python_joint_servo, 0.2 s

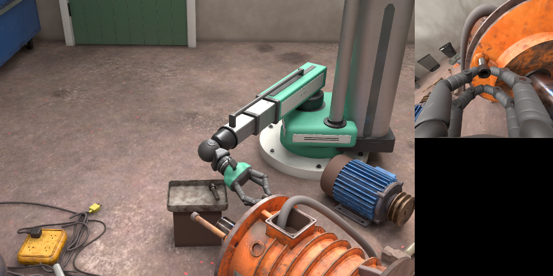R joints -56 105 105 75 -81 28, 257 737 279, -71 66 -25, 69 59 -42, 15, tips 19 -15 145, 18 16 146, -18 5 143, -18 -5 143. Torso joints 11. Camera 349 1907 1184, 6 -86 -51, -100 -6 -1
arm.servo_j([-0.986, 0.105, 0.105, 1.311, -1.413, 0.488])
arm.gripper.move(0.015)
arm.move_thumb(0.019, -0.015, 0.145)
arm.move_index(0.018, 0.016, 0.146)
arm.move_middle(-0.018, 0.005, 0.143)
arm.move_ring(-0.018, -0.005, 0.143)
torso.move(0.011)

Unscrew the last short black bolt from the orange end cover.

arm.servo_j([-0.985, 0.109, 0.109, 1.290, -1.412, 0.037])
arm.gripper.move(0.000)
arm.move_thumb(0.019, 0.009, 0.134)
arm.move_index(0.018, -0.019, 0.126)
arm.move_middle(-0.018, -0.019, 0.128)
arm.move_ring(-0.018, 0.019, 0.128)
torso.move(0.013)
